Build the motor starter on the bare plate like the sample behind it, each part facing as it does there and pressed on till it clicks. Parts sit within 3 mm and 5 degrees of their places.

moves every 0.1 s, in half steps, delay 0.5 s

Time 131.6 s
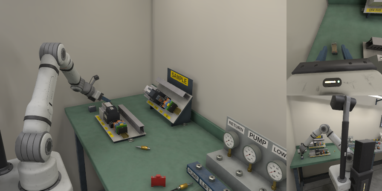C521 R445668655561563548562500422047e401571556

hold
R500500500
hold
hold
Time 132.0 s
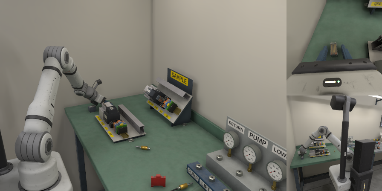C521 R447675657561563548562500421036e402575560

R501478498499500502500
R500456496497500507500
R498442490493500519500
R500442487491498529500
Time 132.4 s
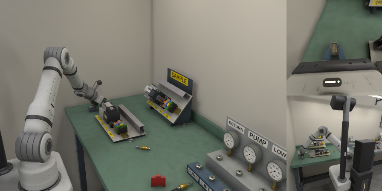C521 R447675657561563548562500421020e403575560

R501446483489496532500
R501450478491496533500
R502450472491496533500
R504450464491496533500
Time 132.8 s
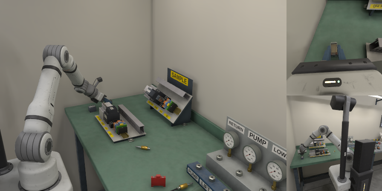C521 R447668656557568546562502421020e403570556

R509442444492498536500
R516436424494500537500
R526436404493502528500
R532448389493504519500
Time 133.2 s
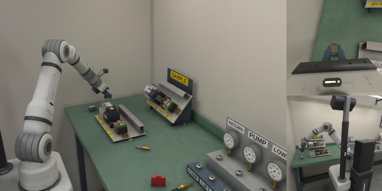C521 R447657651538582543562511422020e407563547

R533466378483506521500
R533480374474506527500
R530496381463502540500
R523504389458500551500
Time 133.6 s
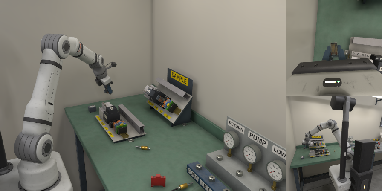C521 R451644637518590539558522422020e411555533

R517510399456498556500
R513514407457496557500
R515524408462496557500
R518538411467498551500
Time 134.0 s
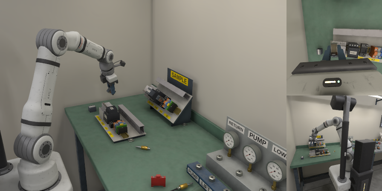C521 R457639612500597524551521417020e414550521

R514558438478500532500
R505572471490500513500
R500562491
R501542498
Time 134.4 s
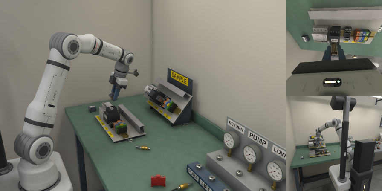C521 R460641592460592497546517413020e427556526

R501520498
R500508500
R500502500
hold
